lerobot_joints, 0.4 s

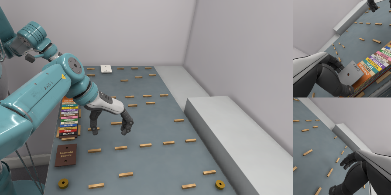R joints 58 45 -77 118 25 -78 75, 461 -162 104, 0 0 -100, 100 0 0, 65, tips 16 7 124, 22 87 126, 4 87 125. L joints 7 27 -44 138 -8 -96 49, 335 132 91, 0 0 -100, -100 -2 0, 52, tips 16 -13 125, 21 -80 126, 3 -81 126. Torso joints 355. Base. Camera 413 -629 512, 26 81 -52, 97 -24 10
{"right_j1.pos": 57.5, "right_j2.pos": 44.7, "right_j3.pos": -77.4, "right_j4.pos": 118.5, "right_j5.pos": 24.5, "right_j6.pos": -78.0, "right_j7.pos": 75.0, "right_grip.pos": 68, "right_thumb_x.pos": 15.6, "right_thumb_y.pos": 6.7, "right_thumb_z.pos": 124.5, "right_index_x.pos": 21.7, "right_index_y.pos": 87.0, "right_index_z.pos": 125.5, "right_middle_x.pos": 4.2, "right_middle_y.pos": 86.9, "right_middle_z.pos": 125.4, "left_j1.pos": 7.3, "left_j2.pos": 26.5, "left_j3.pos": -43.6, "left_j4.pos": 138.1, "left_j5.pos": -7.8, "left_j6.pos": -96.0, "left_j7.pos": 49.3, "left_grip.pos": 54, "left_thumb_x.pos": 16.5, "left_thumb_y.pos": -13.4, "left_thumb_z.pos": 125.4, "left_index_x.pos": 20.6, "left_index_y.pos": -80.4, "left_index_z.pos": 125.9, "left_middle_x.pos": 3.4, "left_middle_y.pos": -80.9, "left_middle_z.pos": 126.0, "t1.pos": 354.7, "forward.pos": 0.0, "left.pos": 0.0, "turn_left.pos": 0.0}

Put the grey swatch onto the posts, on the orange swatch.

{"right_j1.pos": 57.5, "right_j2.pos": 44.7, "right_j3.pos": -77.4, "right_j4.pos": 118.5, "right_j5.pos": 24.5, "right_j6.pos": -78.0, "right_j7.pos": 75.0, "right_grip.pos": 68, "right_thumb_x.pos": 15.9, "right_thumb_y.pos": 6.6, "right_thumb_z.pos": 124.4, "right_index_x.pos": 21.6, "right_index_y.pos": 87.1, "right_index_z.pos": 125.5, "right_middle_x.pos": 4.3, "right_middle_y.pos": 87.1, "right_middle_z.pos": 125.2, "left_j1.pos": 7.2, "left_j2.pos": 26.9, "left_j3.pos": -44.3, "left_j4.pos": 137.7, "left_j5.pos": -8.5, "left_j6.pos": -95.2, "left_j7.pos": 49.0, "left_grip.pos": 39, "left_thumb_x.pos": 16.8, "left_thumb_y.pos": -20.2, "left_thumb_z.pos": 125.0, "left_index_x.pos": 20.5, "left_index_y.pos": -75.5, "left_index_z.pos": 125.7, "left_middle_x.pos": 3.5, "left_middle_y.pos": -78.2, "left_middle_z.pos": 125.7, "t1.pos": 354.7, "forward.pos": 0.0, "left.pos": 0.0, "turn_left.pos": 0.0}
